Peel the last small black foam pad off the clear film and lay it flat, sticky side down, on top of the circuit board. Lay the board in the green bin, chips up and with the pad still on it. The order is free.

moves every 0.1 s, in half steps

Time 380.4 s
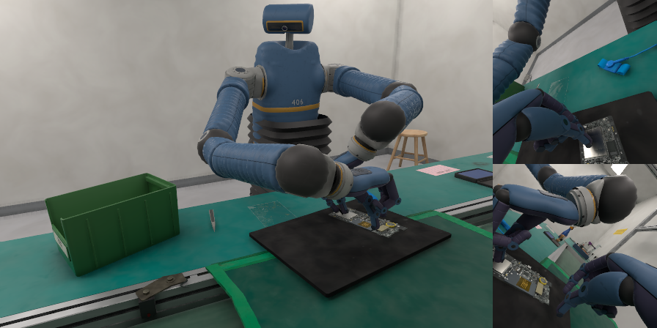C516 R563574392546587519580450533005t515526644i523557642m500535583r488532571e474552483 L554583426506600495585493447000t517467644i515447642m506467579r491469570e628526520

hold
hold
L504496503
L504494501
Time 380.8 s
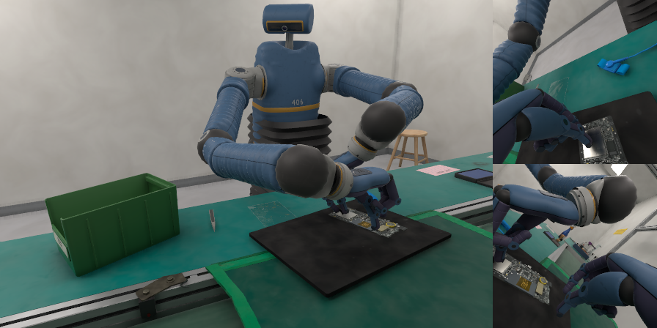C516 R563574392546587519580450533005t515526644i523557642m500535583r488532571e474552483 L554583426506600495585493447000t517467644i515447642m506467579r491469570e628526520

L506494499
L506496501
hold
L502496502
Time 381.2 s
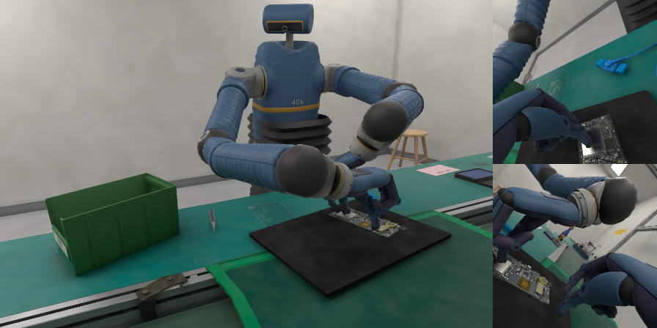C516 R563574392546587519580450533005t515526644i523557642m500535583r488532571e474552483 L555583426506600496585493447000t517467644i515447642m506467579r491469570e628526520

hold
hold
hold
hold
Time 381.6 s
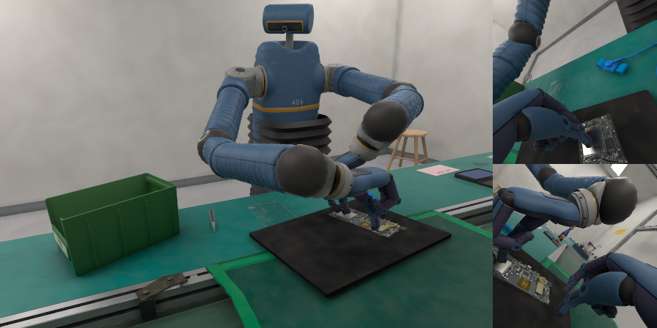C516 R563574392546587519580450533005t515526644i523557642m500535583r488532571e474552483 L555583426506600495585493447000t517467644i515447642m506467579r491469570e628526520

hold
hold
Rr501500500
hold
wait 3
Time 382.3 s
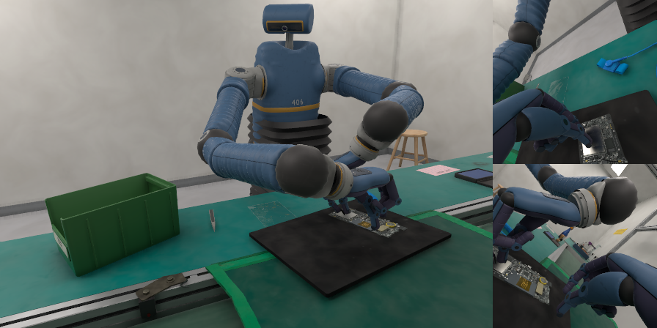C516 R563574392546587519580450533005t515526644i523557642m500535583r489532571e474552483 L555583426506600495585493447000t517467644i515447642m506467579r491469570e628526520

hold
L506496501
L511494498
Rr499500500 L513494496
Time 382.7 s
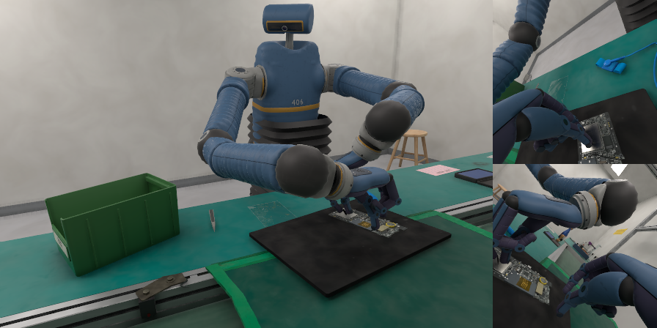C516 R563574392546587519580450533005t515526644i523557642m500535583r489532571e474552483 L556583425506600496585493447000t517467644i515447642m506467579r491469570e628526520

L511496496
L509496498
L508498500
L506498501502500502500
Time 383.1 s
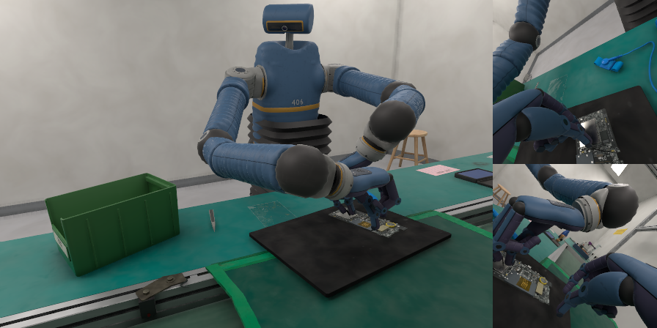C516 R563574392546587519580450533005t515526644i523557642m500535582r488532571e474552483 L557583424506600496585493447000t517467644i515447642m506467579r491469570e627526520

L504500503503500505500
L502500502
Rr501500500 L502500502501500504500
L501500504501500504500t498503500
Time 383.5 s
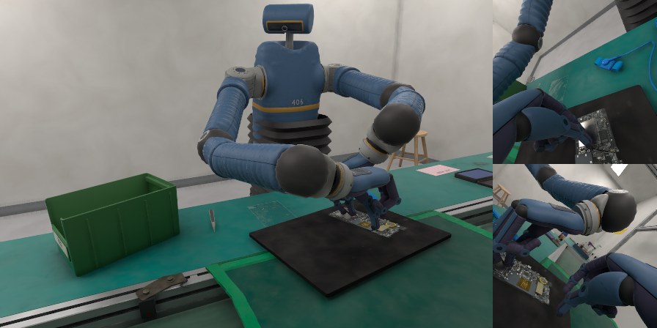C516 R563574392546587519580450533005t515526644i523557642m500535583r488532571e474552483 L558584424502600498585497447000t517467644i515447642m506467579r491469570e627527520

L501500504503500505500t498504500
L502500502t497504500
L502500502500500500500t497504500
Lt497505500
Ri499499500 Lt496505500
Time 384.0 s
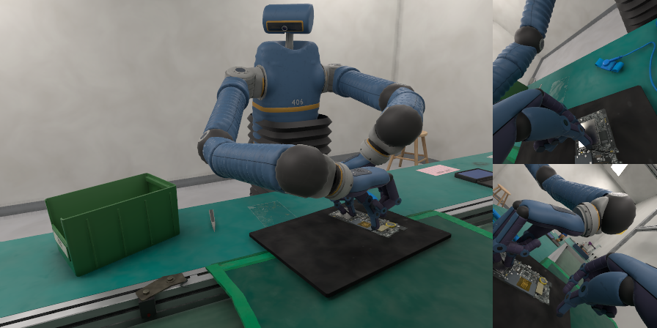C516 R563574392546587519580450533005t515526644i523557642m500535583r489532571e474552483 L557584424501600499585498447000t516468644i515447642m506467580r491469570e626527520

Rm501500500 Lt496506500i499499500
L499500504500500502500t496508500i499497500
L499502504502500502500t496507500i499498500
L499502506501500504500t496510500i500495500
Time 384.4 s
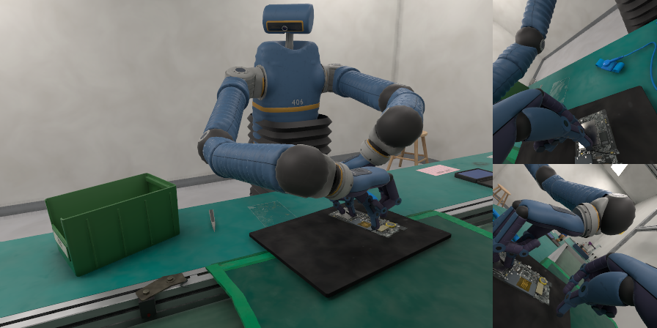C516 R563574392546587519580450533004t515526644i522557642m501535582r489532571e474552483 L557584424500600500585500447000t516471644i515446642m506468580r491469570e626528520

L497500506501500504500t496509500i500496501
L497500506503500505500t496512500i500494501
L497502506t496511500i500498500
L499502506502500502500t497510499m500498501
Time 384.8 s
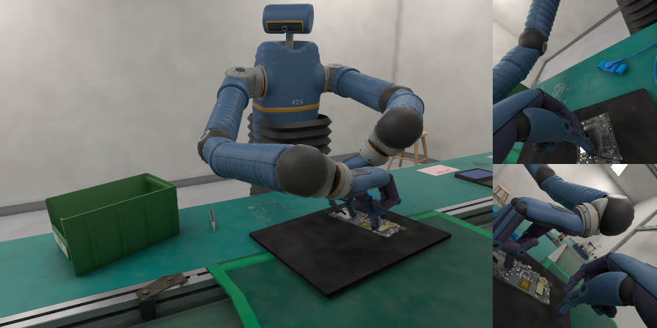C516 R563574392546587519580450533004t515526644i522557642m501535582r489532571e474552483 L556584425497600501585503447008t515477644i515441642m506468580r491469570e625529520

Ri499499500 L501502504t497508499
Rr501500500
L502502502
Rm501500500 Lt498506498m500498501
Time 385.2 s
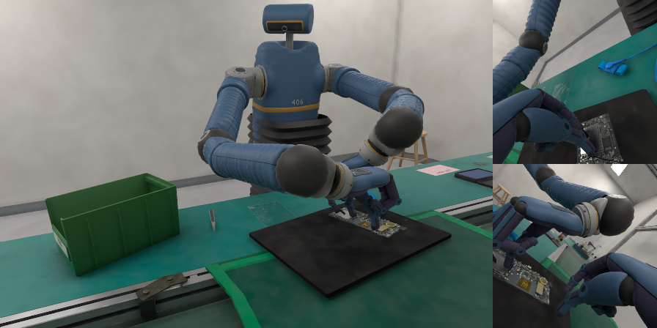C516 R563574392546587519580450533005t515526644i521557643m501535582r490532571e474552483 L556584425497600501585503447010t514478644i515441642m506467581r491469570e626529520

Ri499499500
Lt498505498
hold
hold
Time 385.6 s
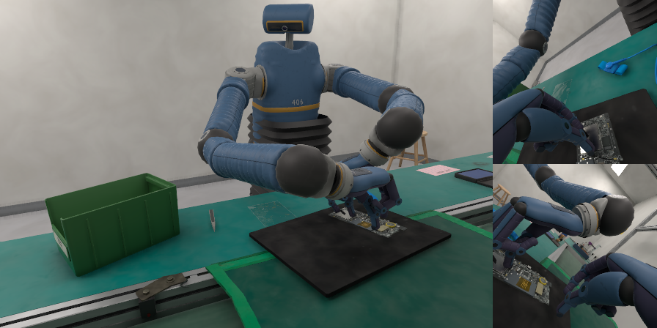C516 R563574392546587519580450533004t515526644i521557643m502535582r490532571e474552483 L556584425497600501585503447009t515477644i515440642m506467581r491469570e626529520

L501500504498500498500m500499501
L499496504495500493500t498506498
Ri499500500r501500500 L499494504492500488500e490484498
L499492504491500486500
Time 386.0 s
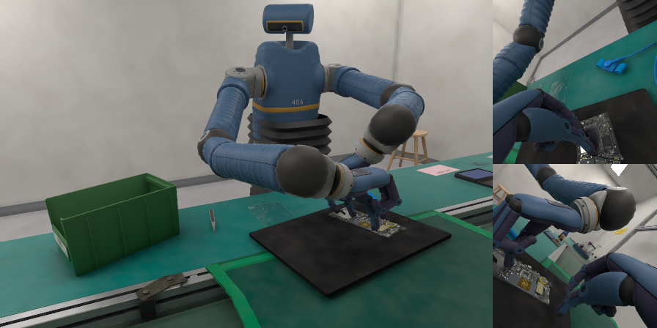C516 R563574392546587519580450533004t515526644i520557643m502535582r490532571e474552483 L556584425504600497585495447008t515476644i515440642m506467581r491469570e627527520

Rm501500501 L502490502489500486500t498506497
Rr501500500 L504494501489500484500t500503497m499499501
R502496502 L508494500492500488500t501502497
L508494500495500493500
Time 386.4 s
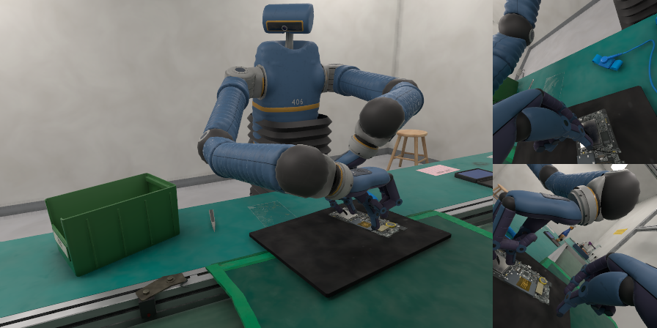C516 R563574392546587519580450533004t515527644i520557643m503535583r491532571e474552483 L557583424513599491584484448001t517469644i515440642m505466582r491469570e628523520

Ri499499500 L506496499m499499501
Lt499509498
hold
Lt498509498
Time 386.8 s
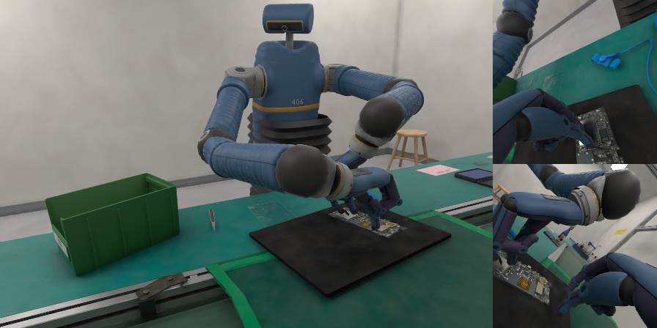C516 R563574392546587519580450533004t515527644i519557643m503535583r491532571e474552483 L558583424514599490584483448001t517468644i516440642m504466582r491469570e628523520

Rm501500500 L501496504i500501500
hold
Ri499500499
Lt498508498i500501500m499500501
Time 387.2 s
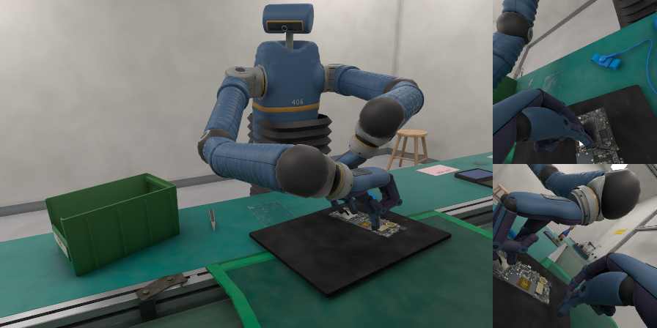C516 R563574392546587519580450533004t515527644i518557642m504535583r491532570e474552483 L558583424514599490584483448001t517468644i516440642m504466582r491469570e628523520

hold
Ri499500500
Li500501499
Rm501500500 Lt499507498
